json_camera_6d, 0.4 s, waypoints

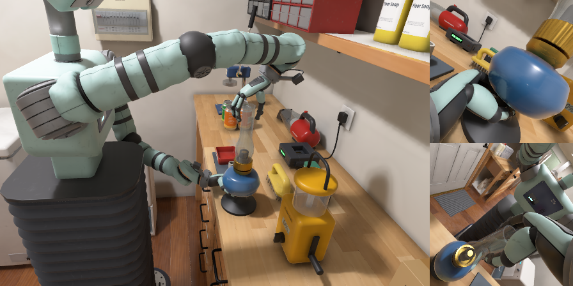R 94 -74 773, -4 88 48, -97 7 -21, 42, tips 13 12 105, 20 67 106, 5 67 105. L 81 164 906, 60 54 -59, -79 27 -55, 29, tips 12 -18 104, 16 -59 105, 3 -62 105. Base. Camera 622, 4 -88 -48
{"right": {"position": [0.094, -0.074, 0.773], "rotation": [0.222, 0.478, -0.850, -0.974, 0.073, -0.214], "gripper": 0.042, "thumb": [0.013, 0.012, 0.105], "index": [0.020, 0.067, 0.106], "middle": [0.005, 0.067, 0.105]}, "left": {"position": [0.081, 0.164, 0.906], "rotation": [0.138, -0.795, -0.591, -0.791, 0.271, -0.548], "gripper": 0.029, "thumb": [0.012, -0.018, 0.104], "index": [0.016, -0.059, 0.105], "middle": [0.003, -0.062, 0.105]}, "base": [0.000, 0.000, 0.000]}

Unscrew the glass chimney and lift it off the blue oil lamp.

{"right": {"position": [0.094, -0.072, 0.771], "rotation": [-0.596, 0.368, -0.713, -0.802, -0.315, 0.508], "gripper": 0.043, "thumb": [0.013, 0.011, 0.105], "index": [0.020, 0.067, 0.106], "middle": [0.005, 0.067, 0.105]}, "left": {"position": [0.081, 0.165, 0.906], "rotation": [0.150, -0.787, -0.598, -0.792, 0.266, -0.549], "gripper": 0.015, "thumb": [0.017, -0.050, 0.091], "index": [0.017, -0.038, 0.098], "middle": [0.003, -0.052, 0.102]}, "base": [0.000, 0.000, 0.001]}
